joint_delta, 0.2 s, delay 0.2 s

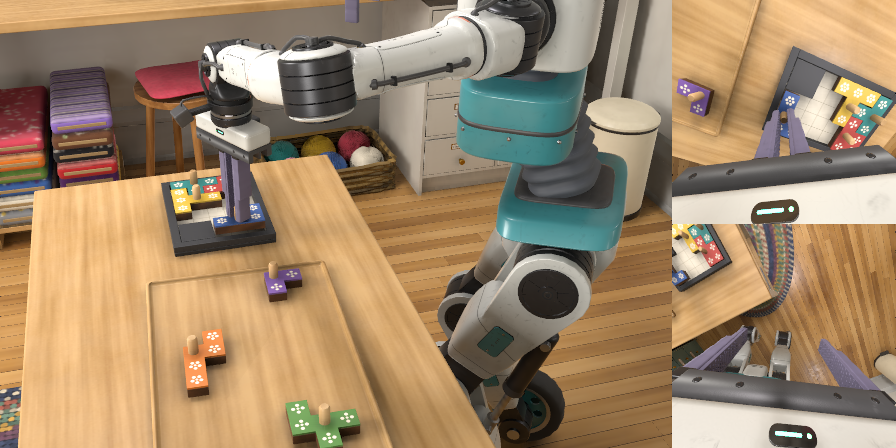R joints 118 33 -89 111 -62 96 -100, 358 -105 291, 0 0 -100, 0 -100 0, 128. L joints 94 58 -107 104 88 -76 111, 447 293 55, 0 0 -100, 90 -44 0, 13. Torso joints 336. Base. Camera -88 1368 767, 27 -80 -53, -95 -32 0

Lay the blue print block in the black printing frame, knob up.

L491498497498493509505487 B500500500
